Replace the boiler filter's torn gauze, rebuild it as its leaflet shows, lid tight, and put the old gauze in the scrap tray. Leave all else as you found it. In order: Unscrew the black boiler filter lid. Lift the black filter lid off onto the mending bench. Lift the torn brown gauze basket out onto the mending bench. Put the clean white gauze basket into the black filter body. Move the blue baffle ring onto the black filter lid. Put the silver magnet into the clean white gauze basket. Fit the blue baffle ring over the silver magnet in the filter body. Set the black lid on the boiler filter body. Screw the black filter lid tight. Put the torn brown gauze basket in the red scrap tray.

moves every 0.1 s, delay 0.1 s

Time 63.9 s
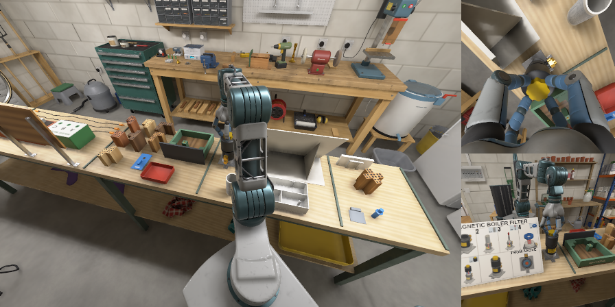C545 R498635415500600500400500508044t500469657i531500658m500532657r469500658e511559345

Rt500505498i492500497m500492497r509500497
R500500500t500515493i477500489m500477489r525500489
Rt500525488i464500479m500465480r537500479
Rt500525487i462500477m500463478r539500477
R500499500500499500500
R500499500500492499500
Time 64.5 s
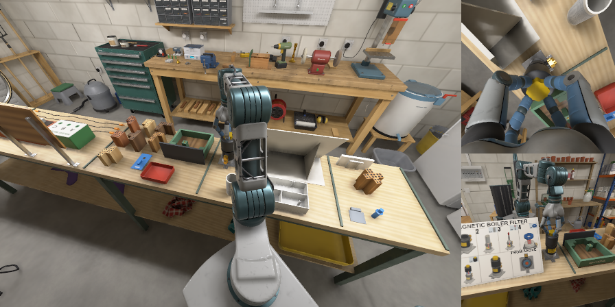C545 R498635415500600500400500508039t500471656i528500657m500529657r471500657e511559345

R500499500500483499500
R500499500500473500500
R500498500500468500500
R500496500500476500500
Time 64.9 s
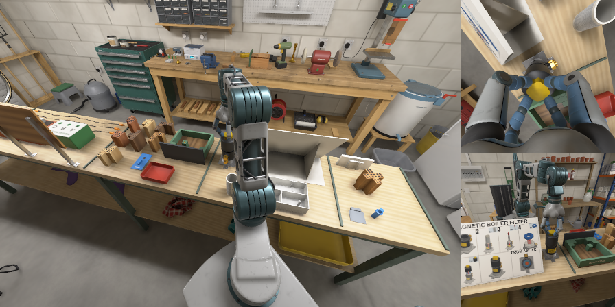C545 R498635415500600500401500489038t500472656i528500657m500529657r471500657e512559345

R500494499
hold
hold
hold
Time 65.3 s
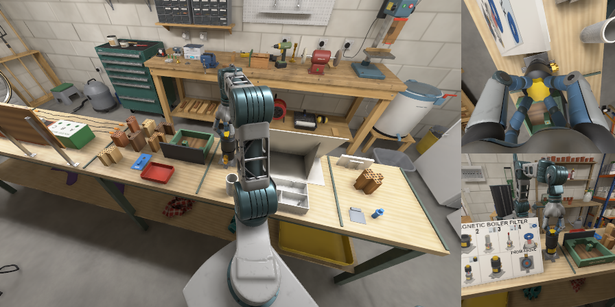C545 R498634415500600500404500471038t500472655i528500657m500529657r472500657e513559345

R500500501500498500500
Rt500522489m500463477
hold
R500501499
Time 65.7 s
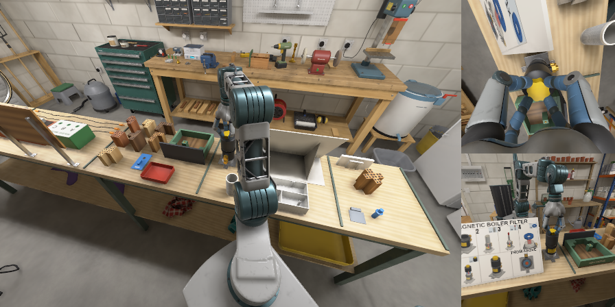C545 R498633415500600500405500468038t500472655i528500657m500529657r472500657e513559345

R500504499
R500504500
hold
R500500500
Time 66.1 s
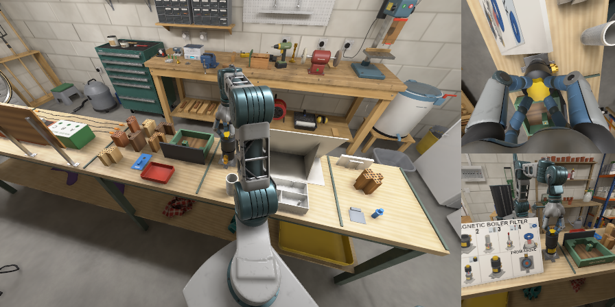C545 R498635415500600500405500468038t500472655i528500657m500529657r472500657e513559345

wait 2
R500500500500501500500t500511496i480500491m500480491r520500491
Rt500500499i501500500m500500501r501500500
Rt500498500i502500500m500502500r498500500
R500499499500502500500t500496500i504500500m500504500r496500500
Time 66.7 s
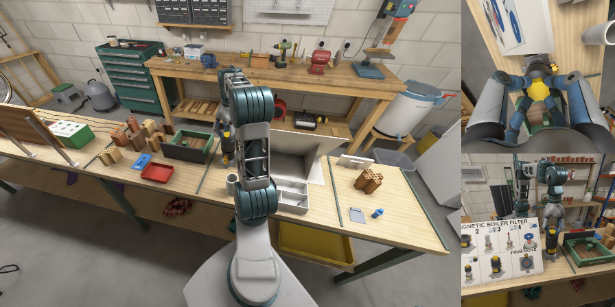C545 R498635415500600500405500469041t500471656i530500657m500531658r470500657e513559345

R500500499500508500500
R500500500500516500500
R500500500500528500500t500501500
R500500500500538500500t500500501i502500500m500501500r498500500
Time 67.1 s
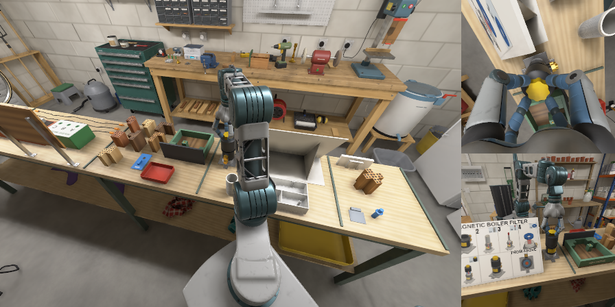C545 R498635415500600500401500485047t500468656i533500657m500534657r467500657e512559345

R500500500500543500500t500498501i503500500m500502500e497501501
R499500500499541500500t500496501m500502500r497500500
R500500500499527500500m500502500
hold
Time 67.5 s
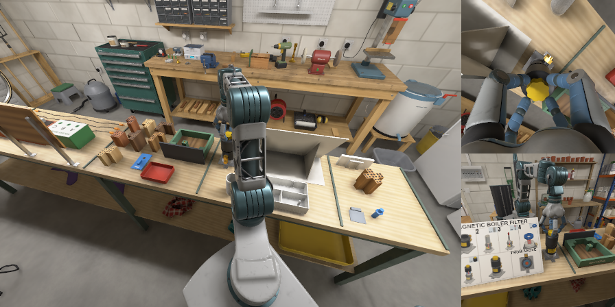C545 R498635415500600500409500541051t500465657i535500657m500535657r465500657e511559345

hold
hold
Ri501500500
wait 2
R500499501
hold
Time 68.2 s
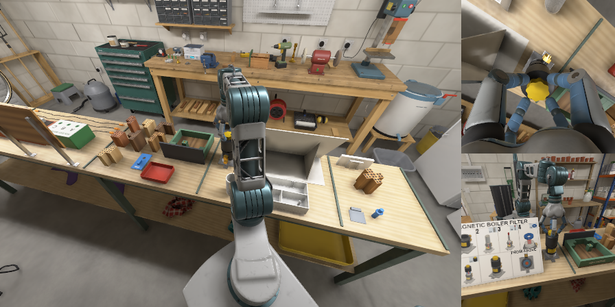C545 R497635415500600500411500545053t500464657i537500657m500536657r464500657e510559345

R500500500
hold
hold
Rt500504500i496500500m500495500r504500500
hold
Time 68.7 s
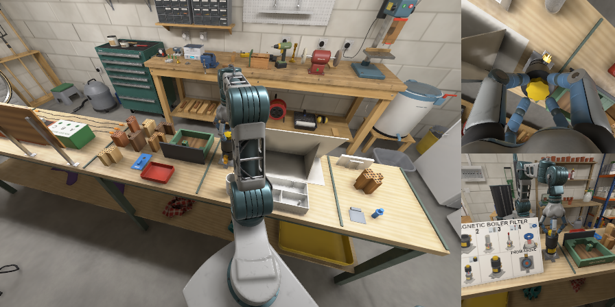C545 R497634415500600500411500545053t500465657i537500657m500536657r464500657e510559345

Ri496500500r504500500
Rt500504500i496500500m500495500r504500500
Ri496500500m500495500r504500500
Rt500499500i496500500m500501500r505500500
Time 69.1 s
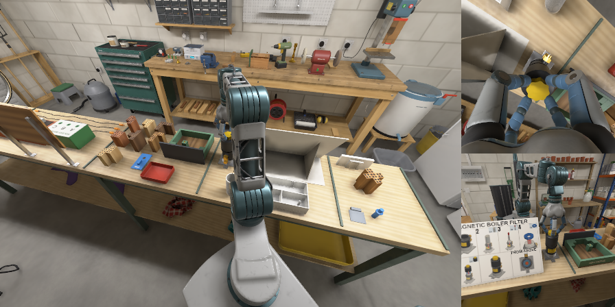C545 R497634415500600500411500545044t500468657i532500657m500532657r468500657e510559345

Rt500501500i499500500m500498499r501500500
Rt500511496i485500494m500483493r516500494
Rt500521491i471500486m500468485r530500485
Rt500526487i462500478m500460477r539500477
R500500500500499500500
R500499500500492500500i464500478m500462477
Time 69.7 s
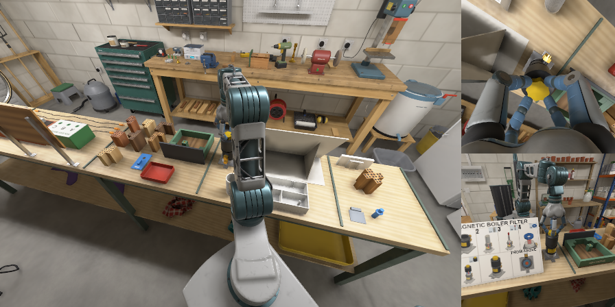C545 R497635415500600500411500545039t500471656i529500657m500529657r471500657e510559345

R500499500500483500500
R500499500500473500500
R500499500501468500500
R500497500500477500500
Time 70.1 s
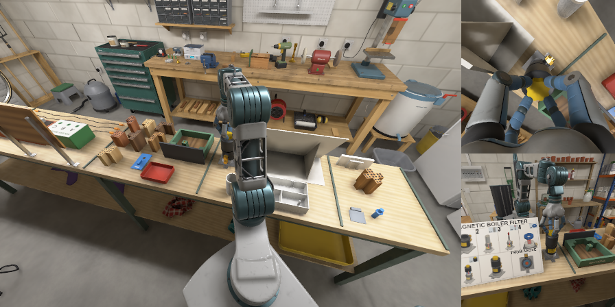C545 R498635415500600500402500521038t500472656i529500657m500529657r472500657e511559345

R499495500500488500500
R499494500
hold
hold
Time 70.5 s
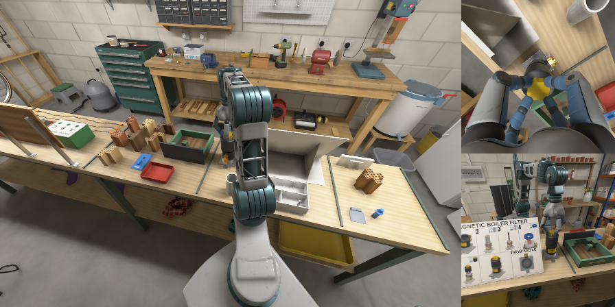C545 R497633415500600500400500509038t500472656i528500657m500529657r472500657e512559345

hold
R501501500
R501501499
R500504499
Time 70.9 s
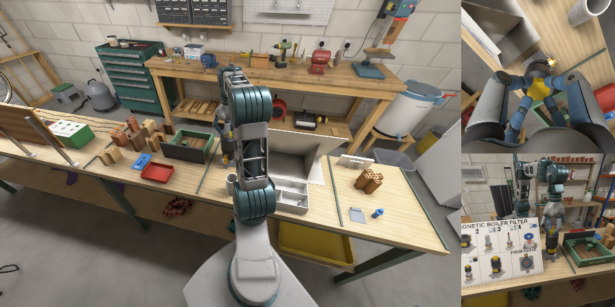C545 R497633415500600500400500506038t500472656i528500657m500529657r472500657e512559345

R500504500
hold
R500500500
hold
